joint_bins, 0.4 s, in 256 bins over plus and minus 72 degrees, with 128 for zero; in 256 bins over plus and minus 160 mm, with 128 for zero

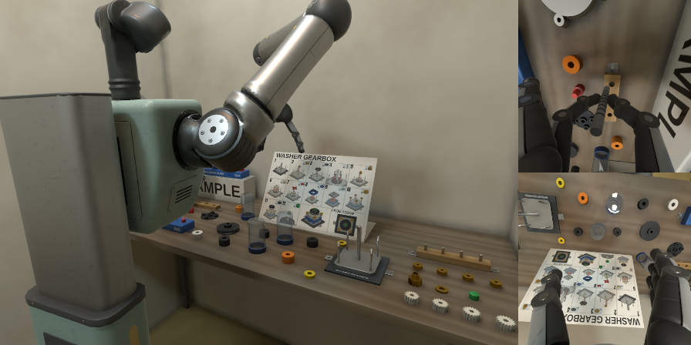R joints 150 34 -128 111 -75 44 66, 472 -218 1144, 0 0 -100, 0 100 0, 126, tips 0 -75 145, 23 74 147, 0 74 147, -23 74 147. L joints 107 17 -132 56 -71 35 -65, 663 261 918, -8 2 -100, 97 -22 -8, 7, tips 0 12 145, 23 -94 136, 0 -12 146, -23 -94 136. Torso joints 701. Base. Camera -473 -539 1291, 90 38 -22, 38 -92 -3

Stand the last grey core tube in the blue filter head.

128 128 128 128 128 128 128 255 128 128 128 128 128 128 128 128 128 128 128 128 142 155 135 168 122 114 136 0 128 128 128 128 134 131 128 128 128 128 133 131 128 128 128 128
